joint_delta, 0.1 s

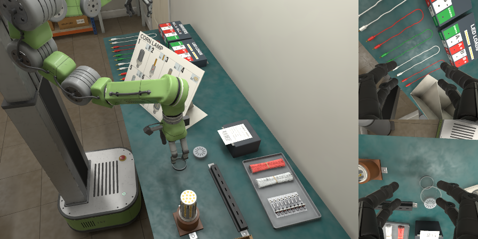R joints 30 -24 67 65 127 139 -5, 406 -386 937, -1 0 -100, -20 98 0, 69, tips 18 -43 146, 18 42 146, -18 43 147, -18 -43 146. L joints 44 -29 90 56 118 158 -132, 371 437 1039, 8 -7 -100, 92 -39 9, 80, tips 18 48 147, 18 -48 147, -18 -48 147, -18 48 147. Torso joints 792. Base. Camera 332 -939 1656, 12 68 -72, 98 -18 -1

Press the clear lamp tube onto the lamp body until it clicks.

R447536415515547439597501t500500500i500500500m500500500r500500500 L501500500500500500500501t500500500i500499500m500499500r500501500 B500500500
